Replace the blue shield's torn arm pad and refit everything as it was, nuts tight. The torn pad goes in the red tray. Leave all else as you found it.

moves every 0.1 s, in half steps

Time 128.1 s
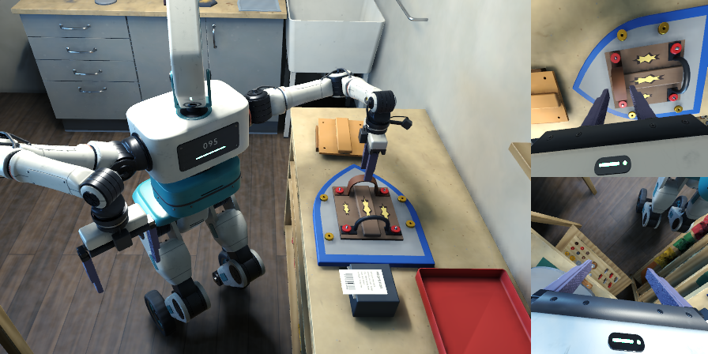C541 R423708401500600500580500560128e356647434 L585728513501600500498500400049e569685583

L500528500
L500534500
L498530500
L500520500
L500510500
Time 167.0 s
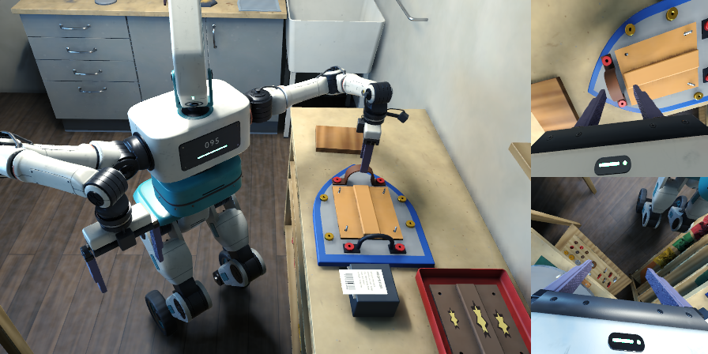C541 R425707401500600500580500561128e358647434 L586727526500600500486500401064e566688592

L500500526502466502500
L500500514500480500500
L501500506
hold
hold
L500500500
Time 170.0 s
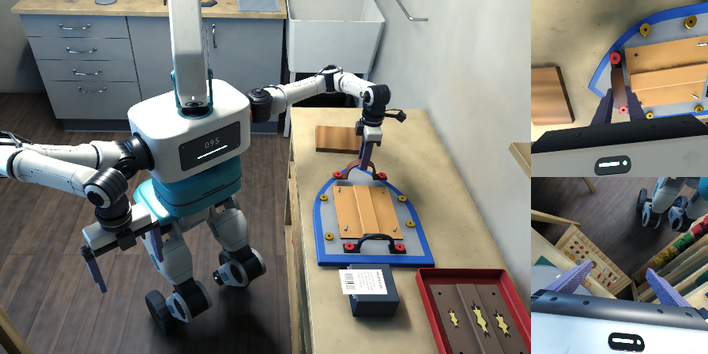C541 R425708401500600500580500561128e358647434 L586730528500600500498500400028e563688596

L499476466
L497492452502500502500
L496500446e521494452
L499502452
L499500464
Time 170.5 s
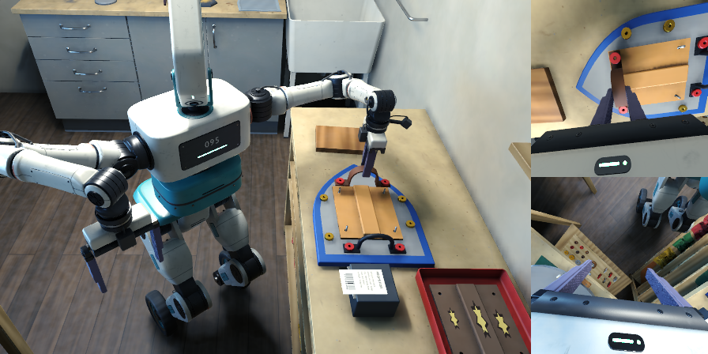C541 R425708401500600500580500561128e358647434 L585728515499600501498501400028e570687584

L499502478
L501500490
hold
L500500500
hold
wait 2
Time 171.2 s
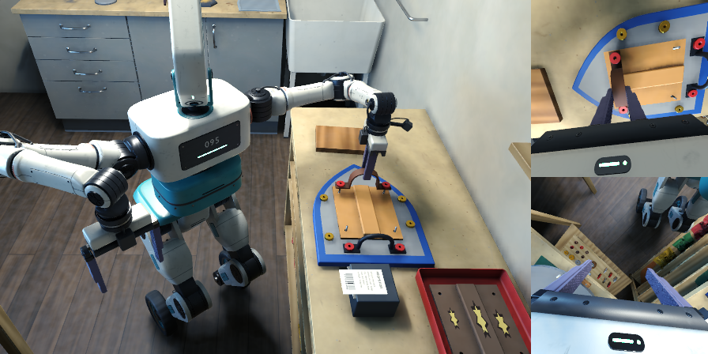C541 R425708401500600500580500561128e358647434 L585728513500600500498500400028e571687581

L500504502498500498500
L500508502
L500510500
L500510500
L500510500
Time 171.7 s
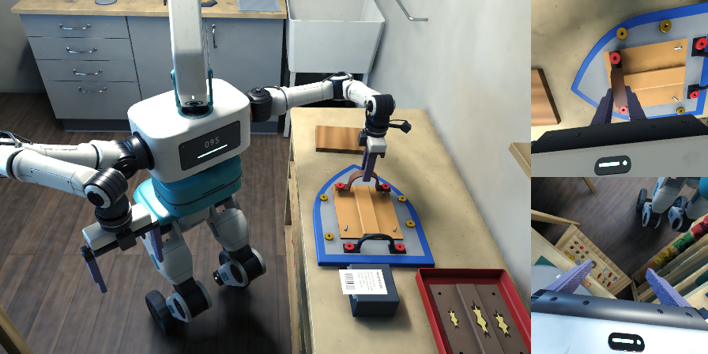C541 R425708401500600500580500561128e358647434 L585731513500600500498500400028e570688583

L500510500
L500510500
L500512500
L500512500
L500510500
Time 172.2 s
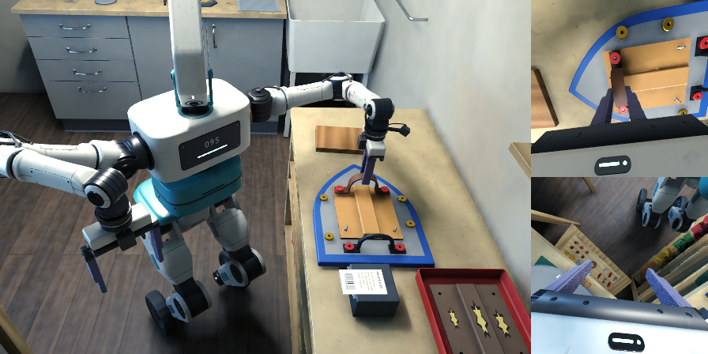C541 R425708401500600500580500561128e358647434 L585734513500600499498499400028e570688584

L500510500
L500510500
L500508500
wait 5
L500500500500500500520
hold
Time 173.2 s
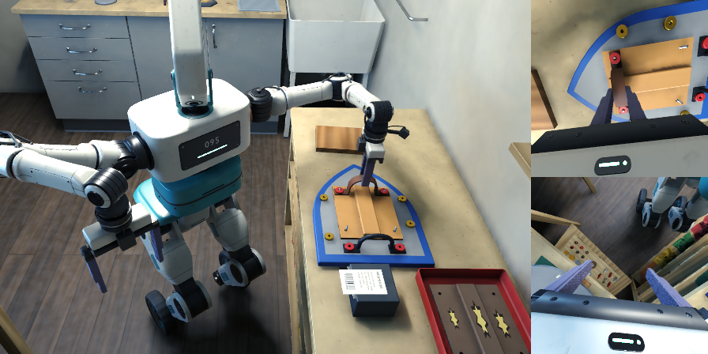C541 R425708401500600500580500561128e358647434 L585736513500600499498499400028e569689584

hold
hold
hold
hold
L500492500
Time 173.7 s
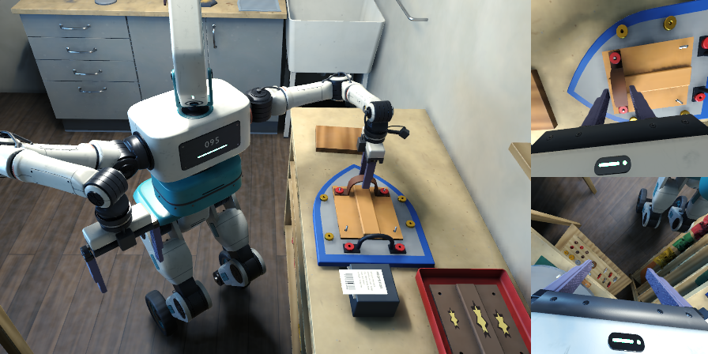C541 R425708401500600500580500561128e358647434 L585736513500600500498500400048e569689584

L500478498
L499466480
L499460452
L499468423e522486418
L498484403e520484404
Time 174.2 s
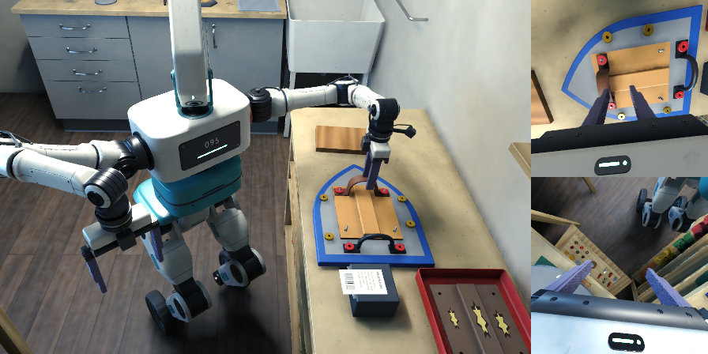C541 R425708401500600500580500560128e358647434 L585727501500600500498500400048e573687573

L496496393e514482401
L496500393e506476404
L498500393
L498500391
L497502395
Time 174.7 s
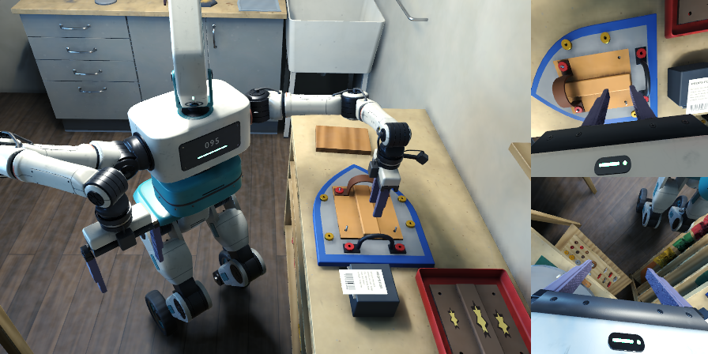C541 R425708401500600500580500561128e358647434 L585727471500600500498500400048e574682544

L498502401
L498500419
L500500443
L501502467
hold
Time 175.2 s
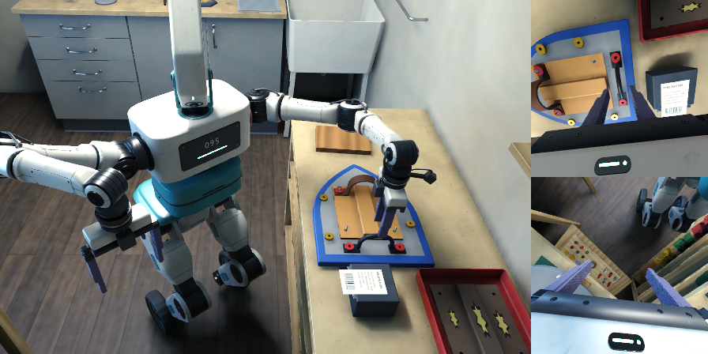C541 R425708401500600500580500561128e358647434 L584727454500600500498500400048e569680525

hold
hold
L500500500
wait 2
L500510500500498500500
L500522500
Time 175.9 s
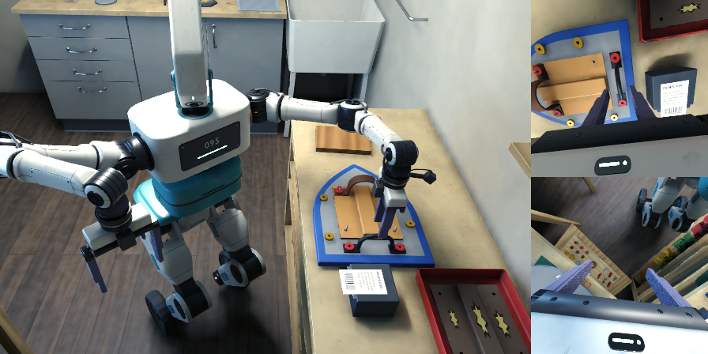C541 R425708401500600500580500561128e358647434 L584728454500600499498499400048e569680526

L500534500
L500542502
L502538502
L500526500
L500512500
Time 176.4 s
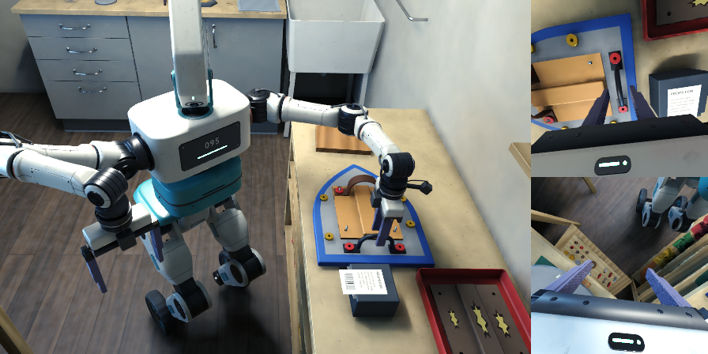C541 R425708401500600500580500561128e358647434 L585737455500600500499500400048e570685527

L500504500
hold
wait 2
L500500500502500500460
L500500500502500500460
L500500500500500500460
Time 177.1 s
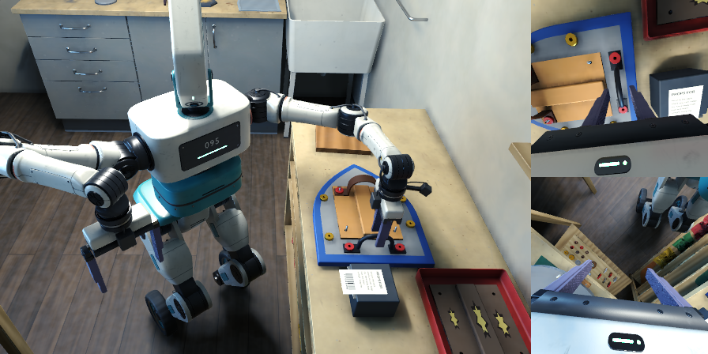C541 R425708401500600500580500561128e358647434 L585738455500600500499500400038e570685527

L500500500500500500462
hold
hold
L500494500
L500482500
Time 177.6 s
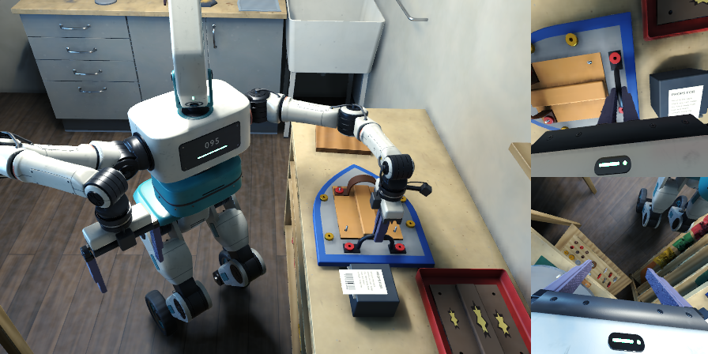C541 R425708401500600500580500561128e358647434 L585737455500600501499501400012e570685527

L500468502
L501454504
L500458516500500502500
L500478538
L502492552
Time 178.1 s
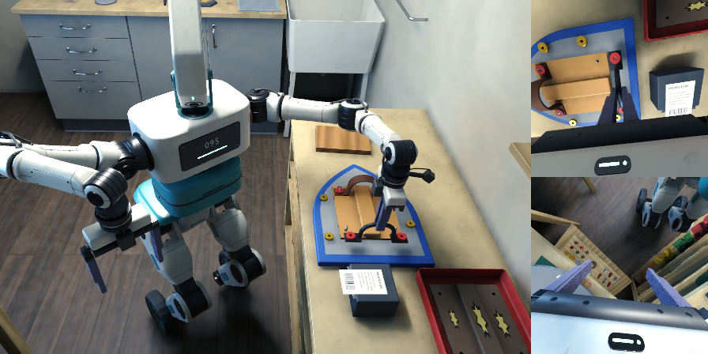C541 R425708401500600500580500561128e358647434 L585728459500600500499500400012e571681530

L502498556e516496556
L501502548e512490551
L499502536e507494537
L499500522e504498526
L499500510
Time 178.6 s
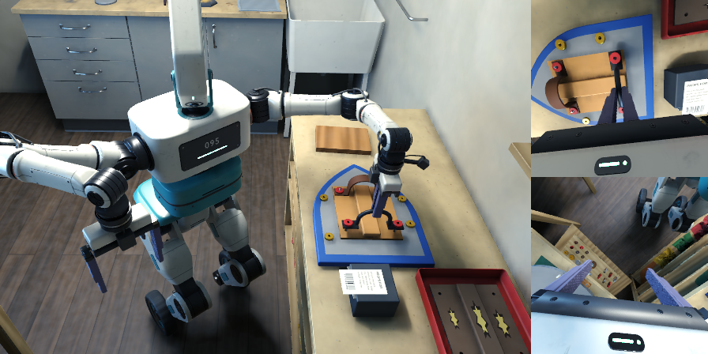C541 R425708401500600500580500561128e358647434 L585728470500600500499500400012e574680542

L500500502
hold
hold
hold
L500502500
L500504500498500498500
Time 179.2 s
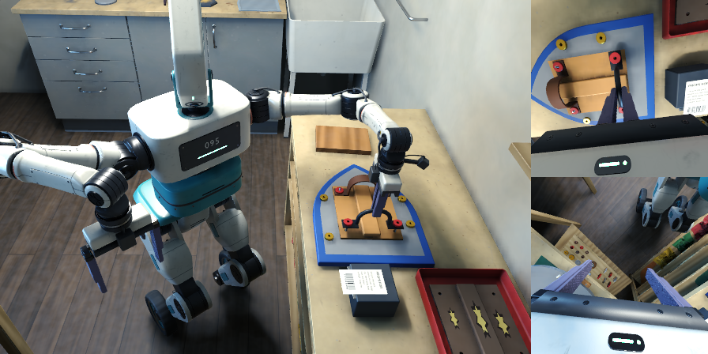C541 R425708401500600500580500561128e358647434 L585729471500600500499500400012e574680542

L500506500
L500510500
L500512500
L500510502
L500510500
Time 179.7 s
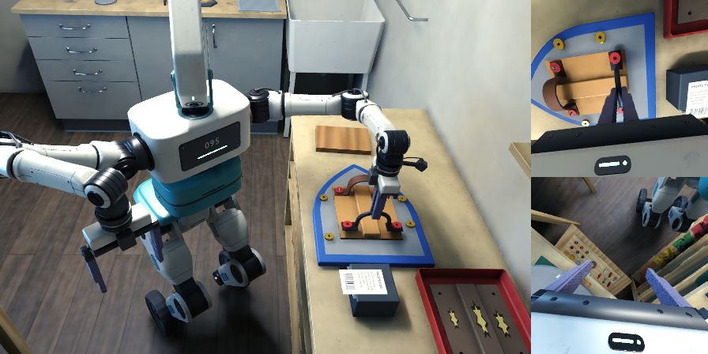C541 R425708401500600500580500561128e358647434 L585731471500600500499500400012e574681543

L500510500
L500510500
L500510500
L500512500
L500512500
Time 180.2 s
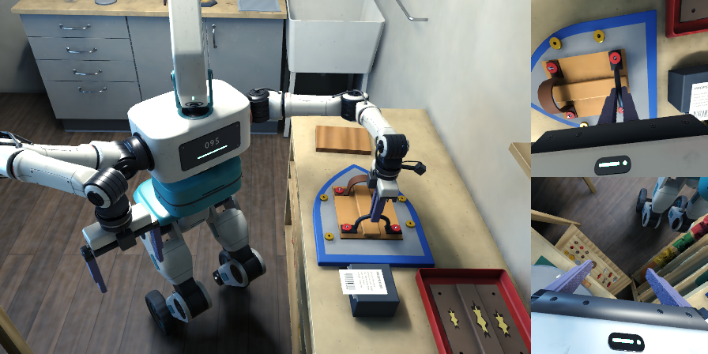C541 R425708401500600500580500561128e358647434 L585734471500600500499500400012e574683544

L500510500
L500508500
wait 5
L500502500500500500527
hold
hold
hold
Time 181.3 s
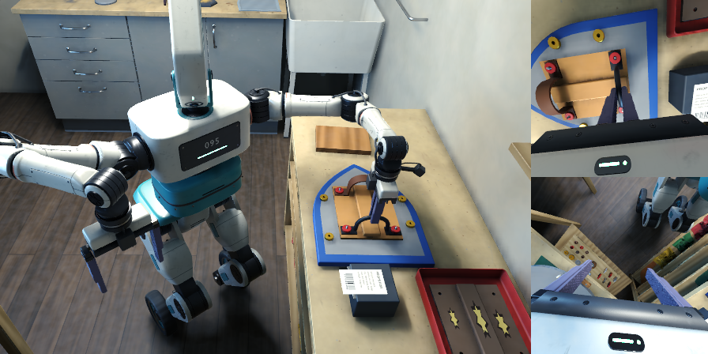C541 R425708401500600500580500561128e358647434 L585736471500600500499500400012e574683544

hold
hold
L500492500
L498480500
L485468496500494500500
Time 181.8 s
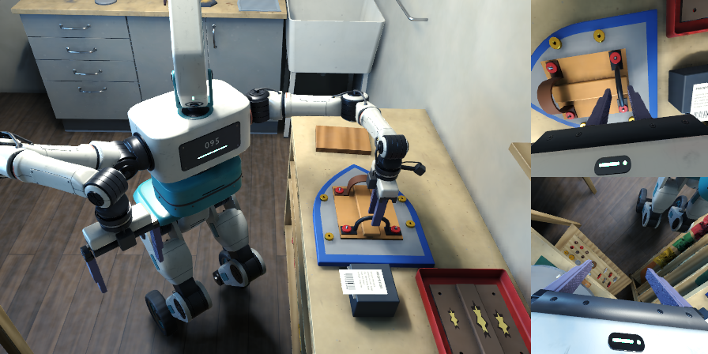C541 R425708401500600500580500561128e358647434 L585734471500600500499500400039e574683544

L463462493500484500500
L438470489500472500500
L417486486500462500500
L405500484500458500500
L403504484500458502500
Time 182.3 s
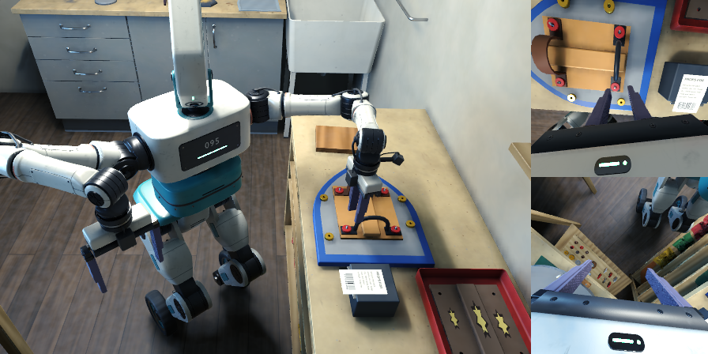C541 R425708401500600500580500561128e358647434 L566728467501600499526499404039e573680540

L415516486500462502500
L440540491500472502500e498508486
L465550495500484502500e499510490
L488542498
L498526498
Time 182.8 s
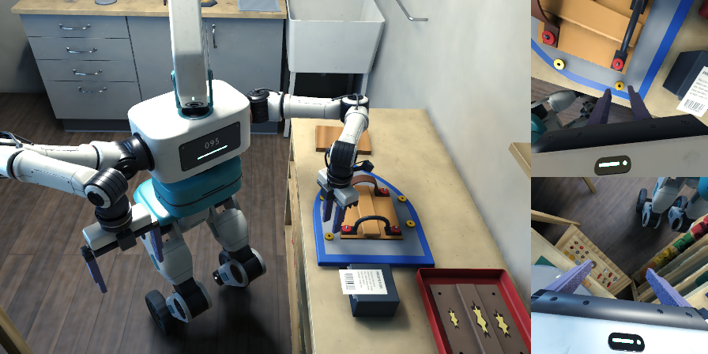C541 R425708401500600500580500561128e358647434 L552737465501600500547499412039e573682536

hold
hold
L500500500
hold
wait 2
L502510500
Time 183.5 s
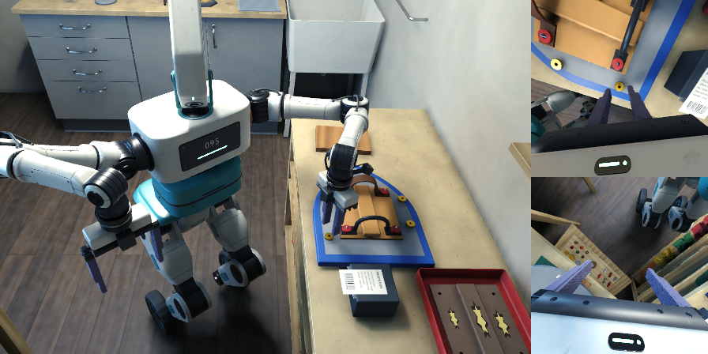C541 R425708401500600500580500561128e358647434 L552739465500600500547499412039e573683536

L502524500500498500500
L500538500
L500544500
L500538500
L500528500
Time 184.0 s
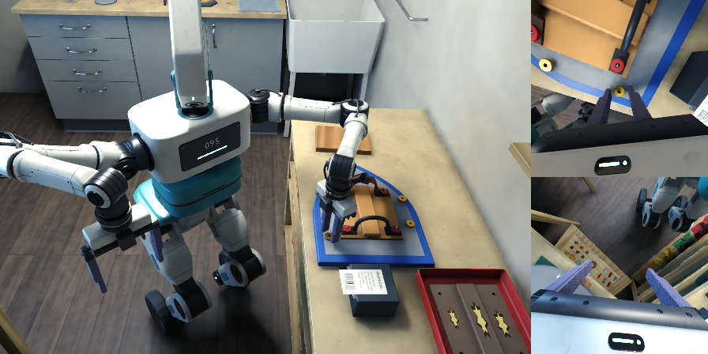C541 R425708401500600500580500561128e358647434 L552748465500600500547500412039e573687537

L500514500
hold
hold
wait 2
L500500500500500502461
hold
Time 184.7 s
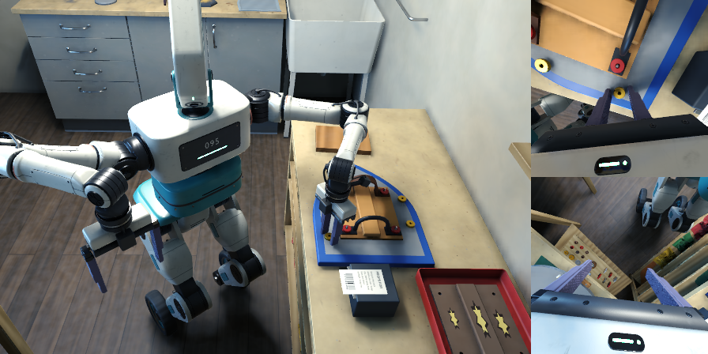C541 R425708401500600500580500561128e358647434 L552750465500600500547500412039e573688537

hold
hold
hold
hold
L500492500
L500478500
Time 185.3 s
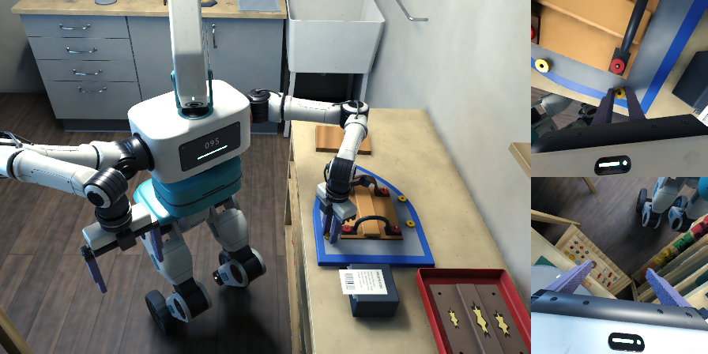C541 R425708401500600500580500561128e358647434 L552749465499600500547500412026e573687537

L506456501
L517434506502500500500
L535430515
L554442524
L558460526
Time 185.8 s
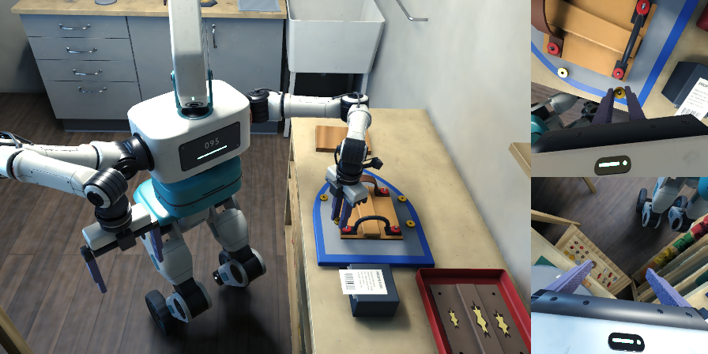C541 R425708401500600500580500561128e358647434 L560734468500600500547501412026e574682540

L545474520500502500500
L526486510
L508494503
hold
L500500500
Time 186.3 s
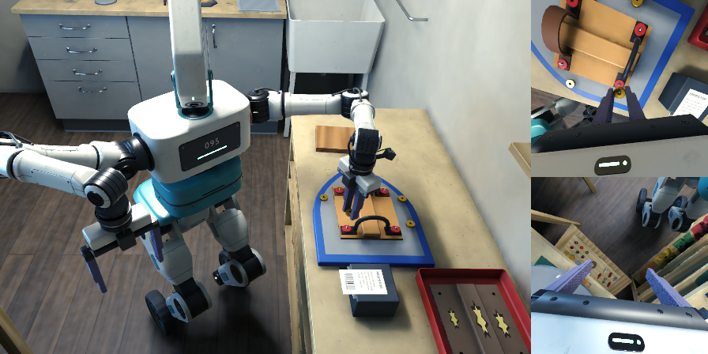C541 R425708401500600500580500561128e358647434 L566730471500600500547501412026e574681543

hold
hold
L500510500
L500522502
L500538502
L500546500498498498500
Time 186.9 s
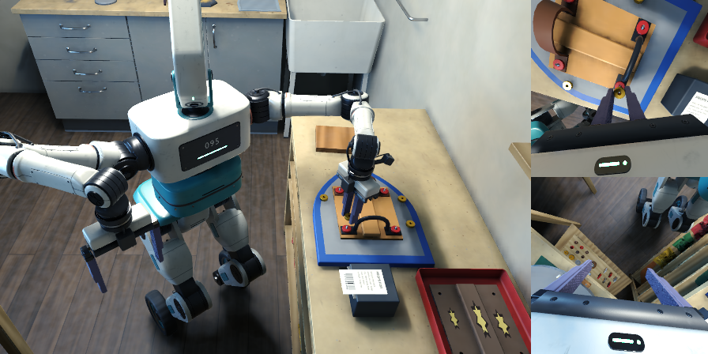C541 R425708401500600500580500561128e358647434 L566736471500600500547500412026e574683544

L500542500
L500532500
L500526500
L500518500500506500500
L500510500500538500500
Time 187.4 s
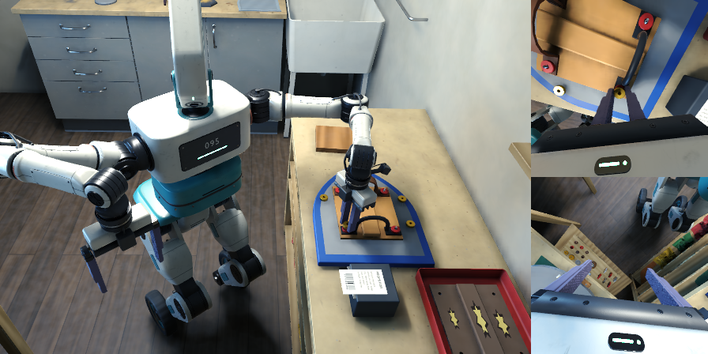C541 R425708401500600500580500561128e358647434 L566743471500600500542500409026e575686545

L500502500500572500500
L500502500500586500500e500498498
L500502500500588500500
L500502500500588500500
L500502500500582500500
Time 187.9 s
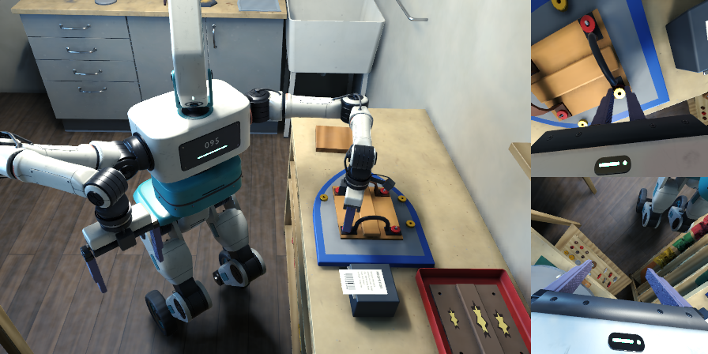C541 R425708401500600500580500561128e358647434 L566744471500600500464500407026e575686545

L500502500500552500500
hold
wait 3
L500502500500500500513
hold
hold
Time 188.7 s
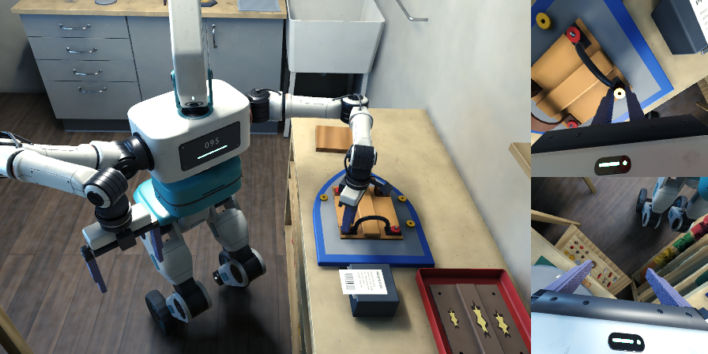C541 R425708401500600500580500561128e358647434 L566744471500600500450500413032e575687545

hold
hold
hold
L500492500500484500500
L502478500500458500500
L499474496507448503500
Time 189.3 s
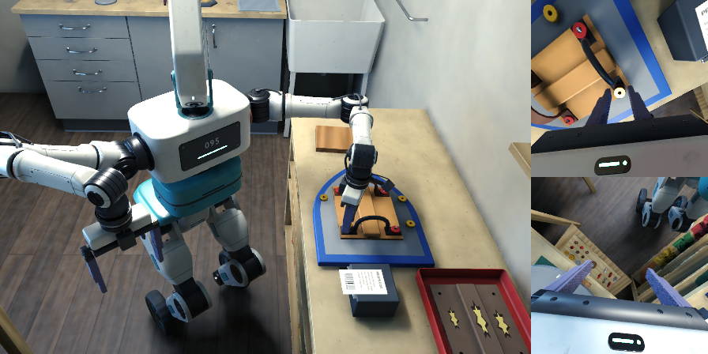C541 R425708401500600500580500561128e358647434 L566742471500600500464500407039e575686545

L495486491518454510500
L490498487525464517500e487488439
L488504488527468520500e483480442
L492506489518476515500e486482458
L497512494509490507500e493498481
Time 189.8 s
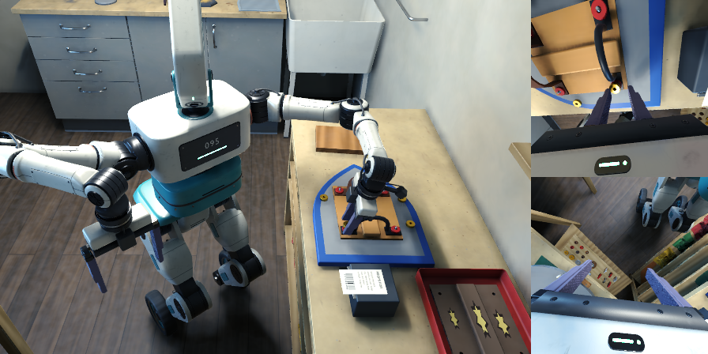C541 R425708401500600500580500560128e358648434 L564741468483597517496516401039e572682532

L500512500
hold
hold
hold
hold
hold
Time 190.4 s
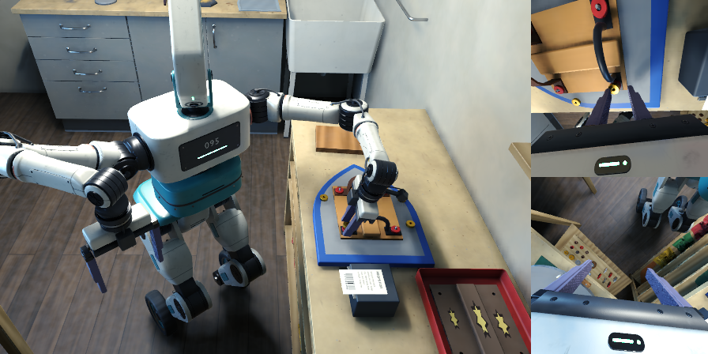C541 R425708401500600500580500561128e358647434 L564741468483597518497518402039e571683530

L507506493498500500500
L510506484
L498508476
L480508477
L471508494
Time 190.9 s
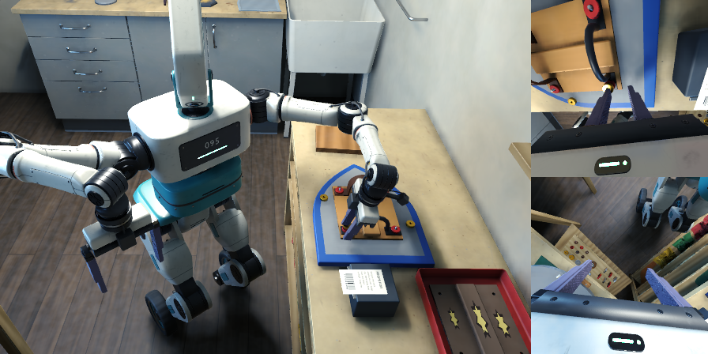C541 R425708401500600500580500561128e358647434 L563741464483597518497518402040e570682527

L472508518
L496508529
L518508528
L531508506
L528508484
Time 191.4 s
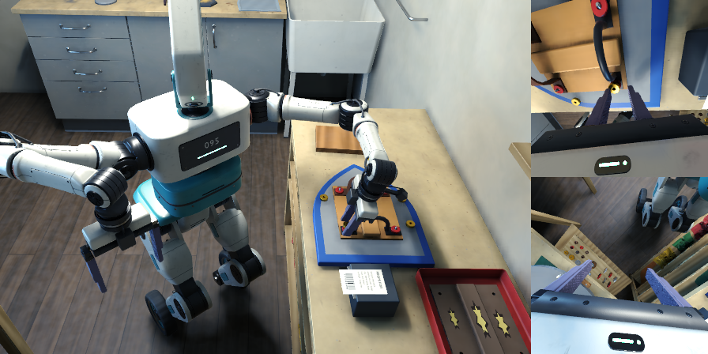C541 R425707402500600500580500561128e358647434 L565741468482597518497517402040e572683531

L506508471
L482508474
L471508494
L472508518
L494508531
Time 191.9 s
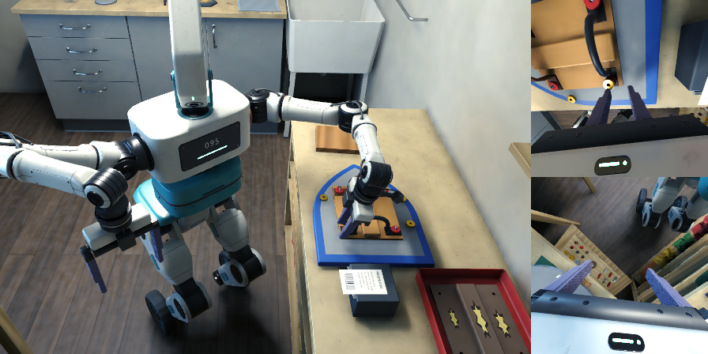C541 R425708401500600500580500561128e358647434 L561741466483597517497517402039e571683529

L518508528
L531508506
L528508482
L506508471
L482508472
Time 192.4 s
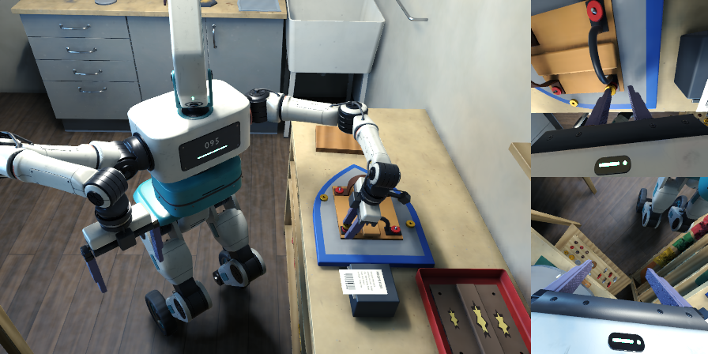C541 R425707401500600500580500561128e358647434 L565741465483597518498518402040e571683528

L471508494
L472508518
L496508531
L518508528
L529508506
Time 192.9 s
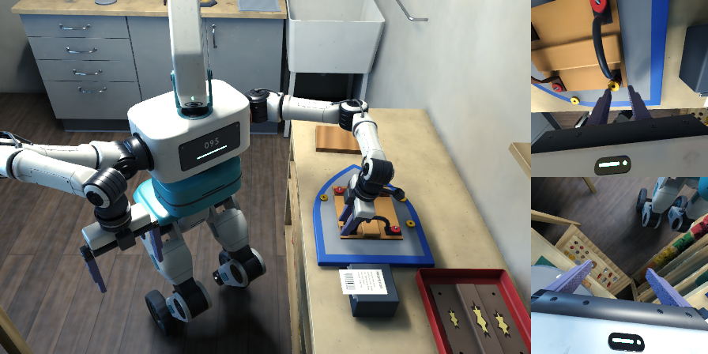C541 R425708401500600500580500560128e358647434 L563741468483597517497517401040e572683531

L528508482
L506508471
L482508474
L471508494
L474508518
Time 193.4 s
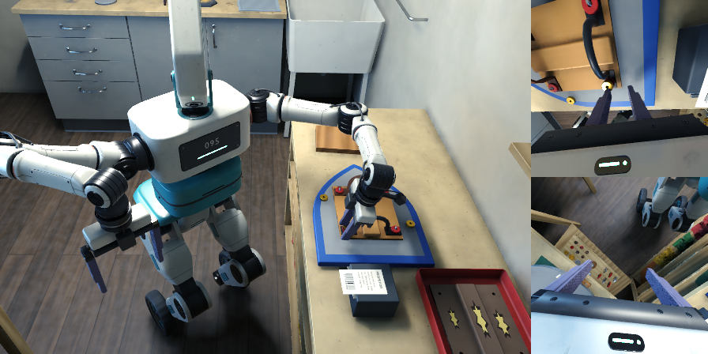C541 R425708401500600500580500561128e358647434 L562742465483597518497517402039e570683527

L496508529
L518508528
L529508506
L528508484
L506508471
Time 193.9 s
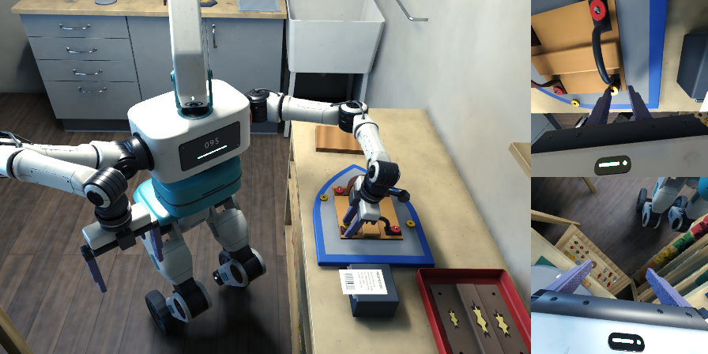C541 R425707401500600500580500561128e358647434 L565742466482597518498518402040e571684530

L482508472
L471508494
L472508518
L496508529
L520508525
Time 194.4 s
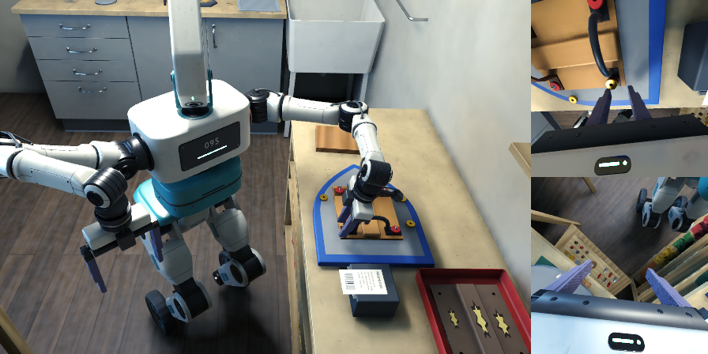C541 R425707401500600500580500561128e358647434 L561742467483597517497517402039e571684530

L531508506
L528508484
L506508471
L482508472
L471508494
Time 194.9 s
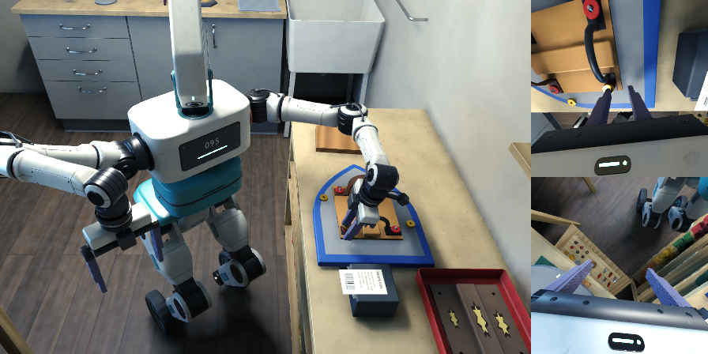C541 R425707401500600500580500561128e358647434 L563742464483597518497518402040e570684527

L472508518e509500523
L494508529e511496537
L518508528e510500527
L531508506
L530508482
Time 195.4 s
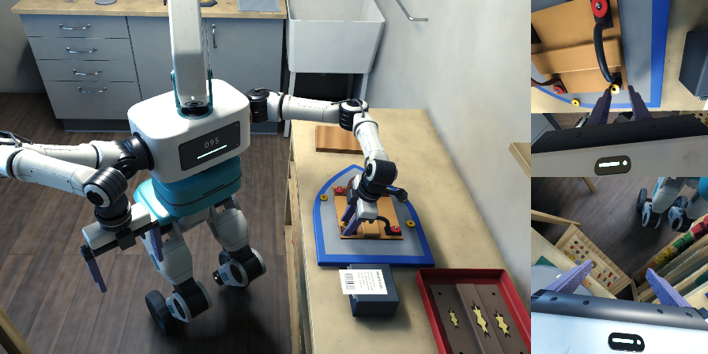C541 R425707402500600500580500561128e358647434 L565742468482597518497517402040e572683531

L504508471
L482508472
L471508494
L472508518
L494508531
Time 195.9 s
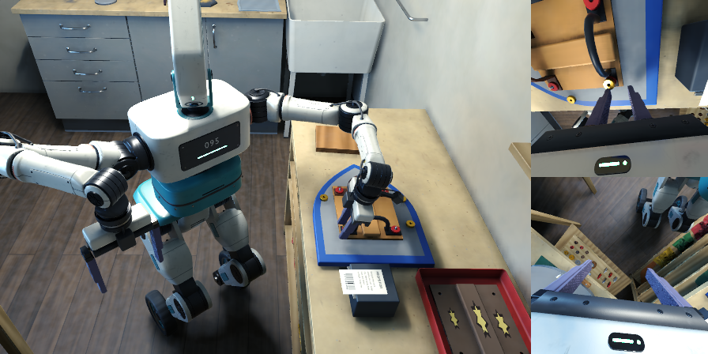C541 R425708401500600500580500561128e358647434 L561742466483597517497517402039e571683529

L518508528
L522508513
L516508500
L509508495
hold
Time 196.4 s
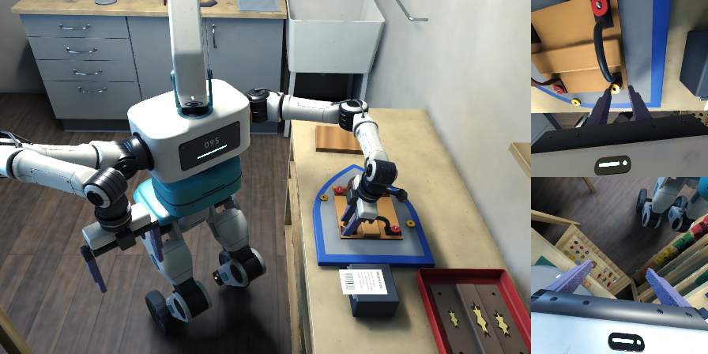C541 R425707401500600500580500561128e358647434 L564742468482597518497518402040e572683531

hold
hold
L511508490
L513508480
L500510472
L482510474
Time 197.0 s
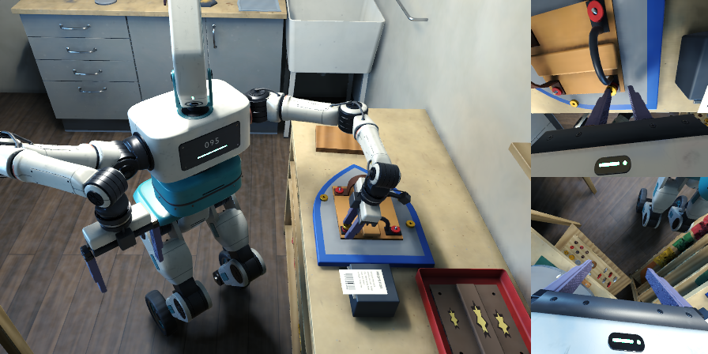C541 R425707401500600500580500561128e358647434 L565742465482597518497518402040e570683527

L473508494
L474508516
L494508529
L518510528
L533510505
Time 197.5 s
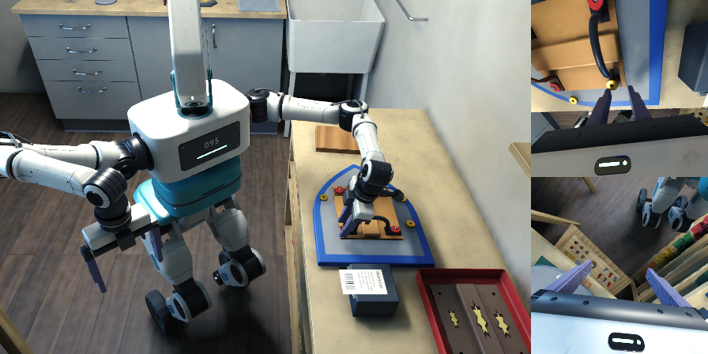C541 R425708401500600500580500560128e358647434 L562742468483597517497517401039e572683531

L532510483
L508508471
L484508472
L471508494
L472508518
